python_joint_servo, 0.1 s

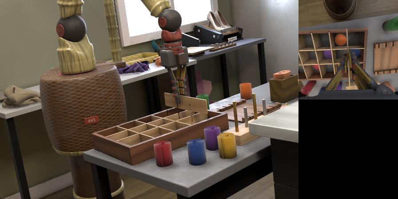R joints -31 13 49 78 0 41 12, 520 293 117, 0 0 -100, -33 95 0, 3. Torso joints 283. Camera 2051 -203 498, -95 24 -23, 27 95 -14
arm.servo_j([-0.538, 0.219, 0.852, 1.360, 0.001, 0.708, 0.204])
arm.gripper.move(0.003)
torso.move(0.283)

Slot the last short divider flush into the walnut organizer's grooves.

arm.servo_j([-0.537, 0.224, 0.855, 1.360, -0.005, 0.700, 0.211])
arm.gripper.move(0.000)
